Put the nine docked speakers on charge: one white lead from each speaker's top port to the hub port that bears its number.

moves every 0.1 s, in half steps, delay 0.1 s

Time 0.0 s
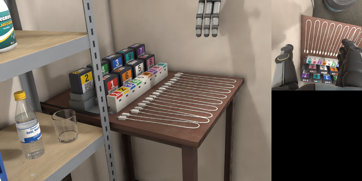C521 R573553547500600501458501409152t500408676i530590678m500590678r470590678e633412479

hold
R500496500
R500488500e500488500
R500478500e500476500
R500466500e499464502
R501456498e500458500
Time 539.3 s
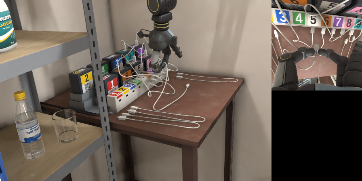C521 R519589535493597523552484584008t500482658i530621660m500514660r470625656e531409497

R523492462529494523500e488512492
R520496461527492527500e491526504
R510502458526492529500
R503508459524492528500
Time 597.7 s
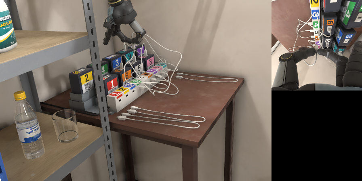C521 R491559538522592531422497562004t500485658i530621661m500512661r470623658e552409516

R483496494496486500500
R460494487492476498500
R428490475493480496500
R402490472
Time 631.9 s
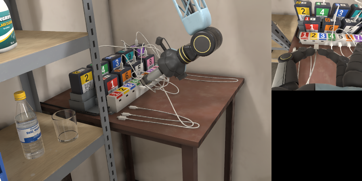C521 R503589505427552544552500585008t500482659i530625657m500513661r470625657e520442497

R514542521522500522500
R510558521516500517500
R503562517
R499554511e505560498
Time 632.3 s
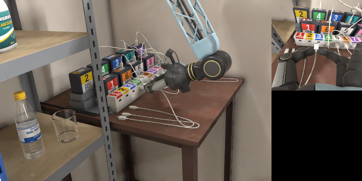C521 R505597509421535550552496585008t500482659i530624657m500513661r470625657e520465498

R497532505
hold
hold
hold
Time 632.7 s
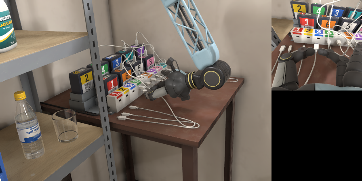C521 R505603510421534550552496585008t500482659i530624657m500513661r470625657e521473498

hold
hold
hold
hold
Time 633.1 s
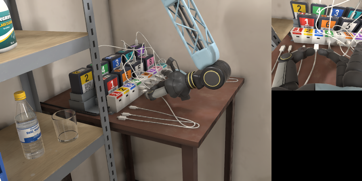C521 R505603510421534550552496585008t500482659i530624657m500513661r470625657e521473498

hold
R494504508503500504500
R488510514504500506500
R480516521504502509500
R477516524505502512500
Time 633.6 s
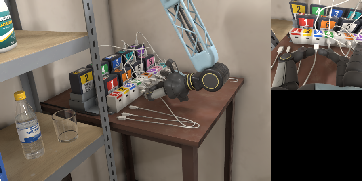C521 R503604513420531551553496585008t500482659i530624657m500513661r470625657e522476499

R478512522504500509500
R479508519
R484502514
R487502509
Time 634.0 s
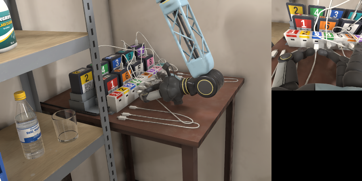C521 R499606516419526552553496585008t500482659i530624657m500513661r470625657e523479499

hold
hold
hold
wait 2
R499498502499496502500
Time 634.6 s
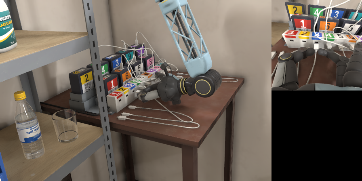C521 R497606517419526552553496585008t500482659i530624657m500513661r470625657e523478499

R496498503499494502500
hold
R496500503
R496500503
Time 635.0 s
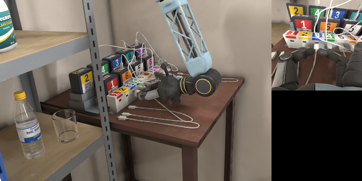C521 R497606517417526550551497586008t500482659i530624657m500513661r470625657e523478499

R494500504
R493500505
R493500505
R493500505502498501500
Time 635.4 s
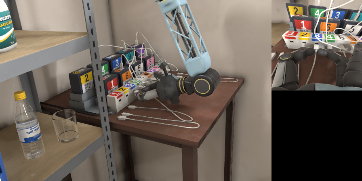C521 R496606518417526550551497586008t500482659i530624657m500513661r470625657e523478500

R490500506
R487500507e495502493
R485500508
hold
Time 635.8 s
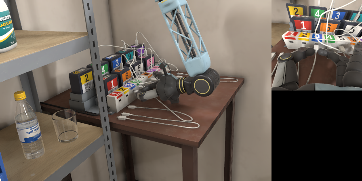C521 R496606518417525550551496586008t500482659i530624657m500513661r470625657e522478499

hold
hold
R493500505
R496500503
R499500502
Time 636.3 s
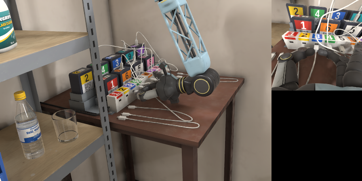C521 R496606518417525550551496586008t500482659i530624657m500513661r470625657e522478499

R503500499
R504498497
R506498496
hold
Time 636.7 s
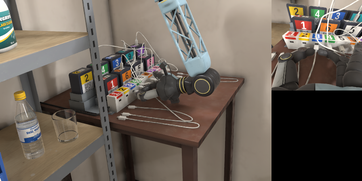C521 R496605518417525550550496586008t500482659i530624657m500513661r470625657e522478499

hold
hold
R503500499503498504500
R503500499505498507500
R503502499504498509500
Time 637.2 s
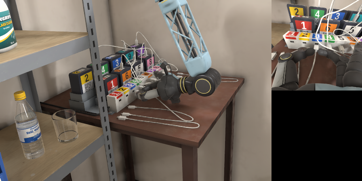C521 R497605518416524549550496587008t500482659i530624657m500513661r470625657e523480499

R500500500504498509500
hold
R499500502
hold
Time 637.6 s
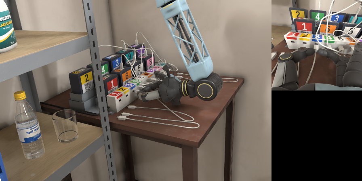C521 R497605518415519549549496587008t500482659i530624657m500513661r470625657e524483499

hold
R500500500
hold
hold
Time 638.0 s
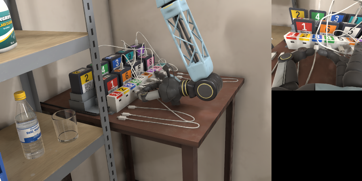C521 R497605518415519549549496587008t500482659i530624657m500513661r470625657e524483499

R497502501
hold
R495502502
hold
hold
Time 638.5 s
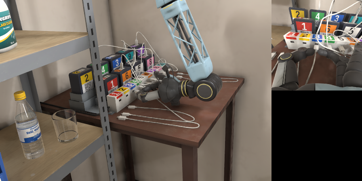C521 R496606518415519549550496587008t500482659i530624657m500513661r470625657e524483499

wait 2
R496500503
hold
R494500504
hold
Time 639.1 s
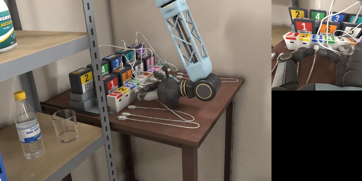C521 R496606518415519549550496587008t500482659i530624657m500513661r470625657e524483499

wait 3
R496500503
R494500504
R491500504
R491502504
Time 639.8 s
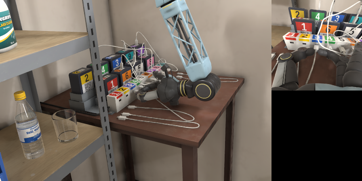C521 R495606519415519549550496587008t500482659i530624657m500513661r470625657e524483499

R490502506
R490500506
R489500508
hold
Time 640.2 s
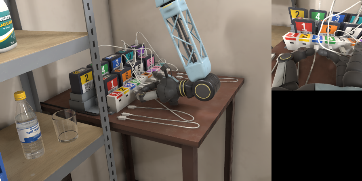C521 R495606519415519549550496587008t500482659i530624657m500513660r470625657e524483499

hold
R489500508
R486500511
R483500512
R480500513i500503497
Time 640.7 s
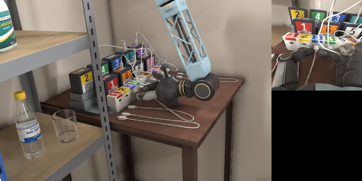C521 R495606519415519549549497587008t500481659i530624657m500512660r470625657e524482499

R479502514
R479502514t500513493m500480488
R479500514i500503497
hold
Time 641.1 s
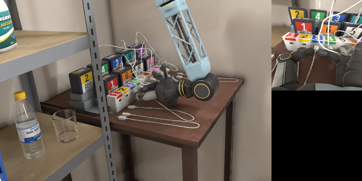C521 R494606519415519549549497587008t500480659i530625657m500512659r470625657e524482499

hold
R481500515
hold
R480502517
R479502519
R479502521
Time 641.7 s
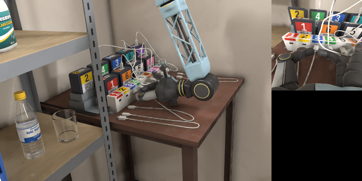C521 R494606519415519549549497587009t500480658i530626656m500512659r470625657e524482499

R476500521
R473500522
R473500522
hold
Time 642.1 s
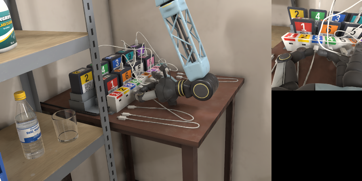C521 R494606519415519549550497587009t500479658i530626656m500511658r470625657e524482499

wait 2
R475502523
hold
R474502525
R471502526m500484492
R471502528
Rt500509497e496496496
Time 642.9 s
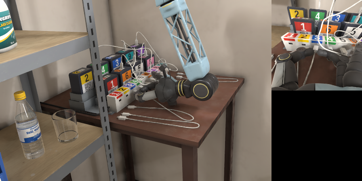C521 R494606520415519549550497587009t500479658i530626656m500511658r470625657e524482499

hold
hold
Rt500510497m500489494
R472502524501496503500
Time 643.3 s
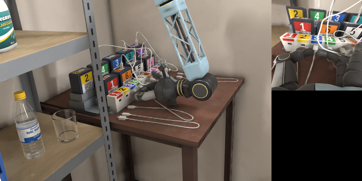C521 R493606520416519550551496586009t500478657i530626656m500510658r470625657e523482499

hold
hold
R480502517
R487500512
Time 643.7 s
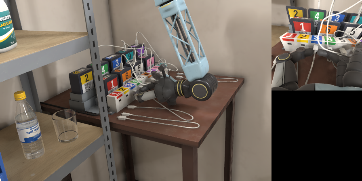C521 R493606520416519550551496586009t500479657i530626656m500511658r470625657e523482499

R495500506
R499500502
R500500500
hold
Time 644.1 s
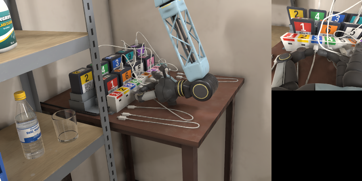C521 R494606520415518550550496587009t500480658i530626656m500512659r470625656e523483499

Rt500508497
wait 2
R501500503t500500499i500499500m500507501
R502500501t500496499m500512501
R504500500t500494499i500501499m500515501r500499501
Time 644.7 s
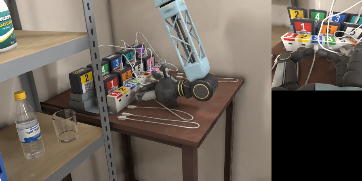C521 R494606520415518549549496587009t500480659i530625657m500512659r470625656e524483499

R505498498m500515501
R511498496499500497500t500498500m500513502
R515496492497500496500i500503497m500510502r500498501
R523494485496502494500r500499500
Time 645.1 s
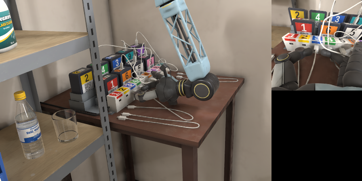C521 R495605519415519549549496587027t500475658i530624658m500526660r470625657e523482499

R528492476496502491500m500502501
R537488467493504487500i500503497m500496500r500502499e491474496
R540486460492504485500m500493499e487464494
R538486461492504485500e489466495
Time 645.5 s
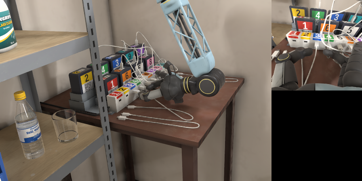C521 R501604514418527550551496586029t500476658i530622659m500528661r470625657e522476499

R529488470494504490500e493476496
R517494484496502496500m500498500
hold
hold
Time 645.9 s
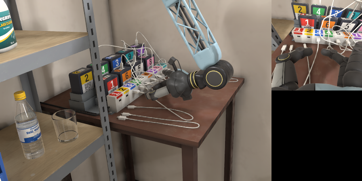C521 R506602509421534551552496585024t500476658i530622659m500523660r470625657e521473498

hold
hold
hold
R502492487t500498500m500501500
R503484477499500497500
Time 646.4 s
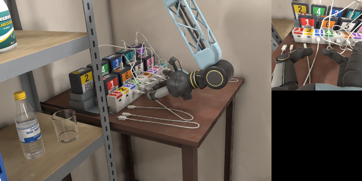C521 R507602509421534550552496585023t500476658i530622659m500522660r470625657e521473498

R499478470489500490500
R495476473478502482500
R490476475470506479500
R487478476470510476500
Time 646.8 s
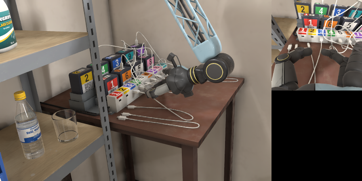C521 R506598503424545547553500585026t500474658i530622659m500523660r470625657e520459498

R482482478473512473500e496388487
R479484479474514471500
R474492480478516469500
R471498486478516467500
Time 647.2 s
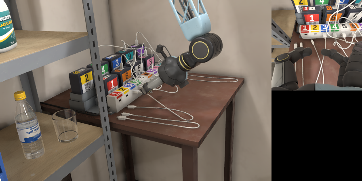C521 R504595499436563544560505580026t500474658i530622659m500523660r470625657e519444496

R470508492481516466500
R473514500484516465500
R476520504487518464500
R475520505488518465500
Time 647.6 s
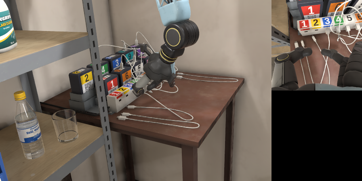C521 R499598497460582541571499571026t500474658i530622659m500523660r470625657e516427486

R475524505495518470500
R477526506500516478500
R485520504501510485500
hold
